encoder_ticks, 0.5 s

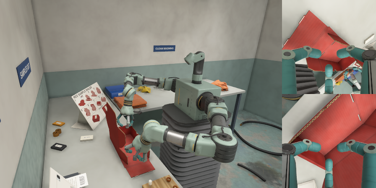R joints 97 29 -97 107 -116 83 -154, 504 -51 108, 16 22 -96, 86 45 25, 39, tips 0 -27 133, 24 14 132, -24 14 132. L joints 85 60 -86 106 -97 71 15, 512 217 107, 19 -52 -84, 96 -6 26, 38, tips 0 27 132, 23 -14 133, -23 -14 133. Torso joints 296. Base. Camera 719 945 701, -29 -90 -33, -95 30 2
3157,2377,942,3267,730,2998,300,39,0,-27,133,24,14,132,-24,14,132,3016,2728,1073,3254,940,2857,2215,38,0,27,132,23,-14,133,-23,-14,133,296,0,0,2048

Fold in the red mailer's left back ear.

3027,2340,965,3116,795,2914,264,39,0,-28,132,24,14,132,-24,14,132,2978,2624,1039,3081,928,2863,2124,44,0,30,132,26,-16,133,-26,-15,133,296,0,0,2048
